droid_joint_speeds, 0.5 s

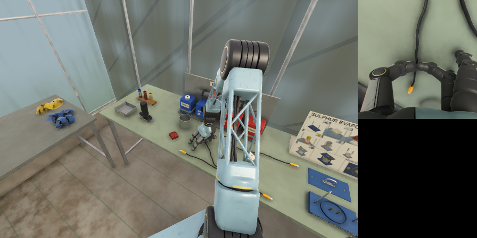R joints 32 41 5 111 -5 28 -109, 605 -279 868, 1 2 -100, 8 100 2, 0, tips 0 -13 158, 30 99 174, 0 8 161, -30 98 175. Torso joints 544. Base. Head -23 41. Camera 18 170 1704, 70 -30 -65, -39 -92 0

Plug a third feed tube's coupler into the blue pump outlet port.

[0.00, 0.00, 0.00, 0.01, 0.00, 0.00, 0.00, 1.00, 0.000, -0.014, 0.010, 0.000, 0.008, -0.004, 0.000, 0.020, 0.019, 0.000, 0.012, -0.005, 0.000, 0.000, 0.000, 0.000, 0.00, 0.00]
